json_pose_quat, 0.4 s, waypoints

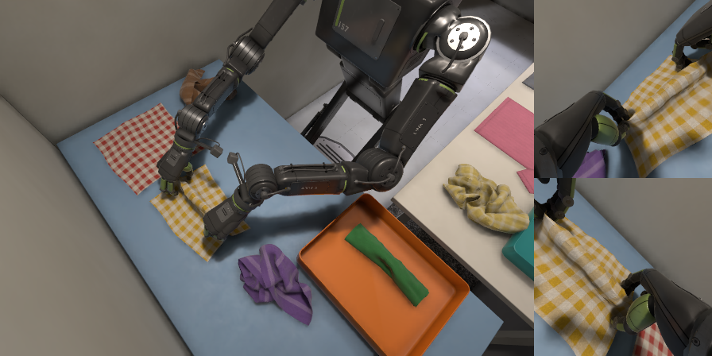R 652 -97 16, 3 1 -100, 98 18 3, 46, tips 15 16 124, 23 77 125, 6 77 125, -10 41 66, -21 39 59. L 648 101 56, 5 -1 -100, -98 17 -5, 0, tips 16 -44 121, 24 -56 124, 6 -56 124, -10 -43 56, -22 -42 51. Base. Camera 745 349 830, -34 -32 -88, -76 65 5
{"right": {"position": [0.652, -0.097, 0.016], "rotation": [0.009, 0.642, 0.767, 0.013], "gripper": 0.046, "thumb": [0.015, 0.016, 0.124], "index": [0.023, 0.077, 0.125], "middle": [0.006, 0.077, 0.125], "ring": [-0.010, 0.041, 0.066], "little": [-0.021, 0.039, 0.059]}, "left": {"position": [0.648, 0.101, 0.056], "rotation": [0.017, -0.644, 0.765, -0.020], "gripper": 0.000, "thumb": [0.016, -0.044, 0.121], "index": [0.024, -0.056, 0.124], "middle": [0.006, -0.056, 0.124], "ring": [-0.010, -0.043, 0.056], "little": [-0.022, -0.042, 0.051]}, "base": [0.000, 0.000, 0.000]}

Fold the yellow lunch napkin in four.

{"right": {"position": [0.651, -0.097, 0.013], "gripper": 0.036, "thumb": [0.015, 0.021, 0.124], "index": [0.023, 0.072, 0.125], "middle": [0.006, 0.074, 0.125], "ring": [-0.010, 0.040, 0.066]}, "left": {"position": [0.649, 0.101, 0.056], "thumb": [0.017, -0.052, 0.118], "index": [0.022, -0.051, 0.122], "middle": [0.006, -0.051, 0.121], "ring": [-0.010, -0.044, 0.055]}}
